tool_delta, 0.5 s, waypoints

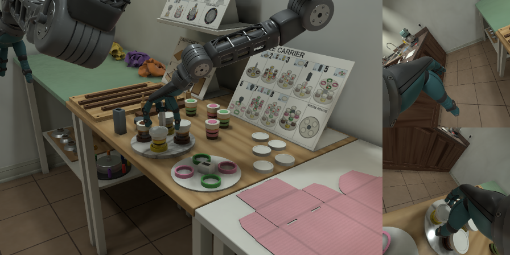R -90 448 1053, 0 100 0, -94 0 33, 77, tips 15 1 124, 23 93 125, 6 93 125, -10 41 64. L -462 268 960, 0 100 0, 87 0 -50, 96, tips 15 12 123, 21 -106 124, 4 -106 125, -13 -107 122. Base. Camera 551, 0 40 92, 100 1 0

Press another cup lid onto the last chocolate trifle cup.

R459319494500500571499t500500500i500500500m500499500r500500501 L500501500 B500500500
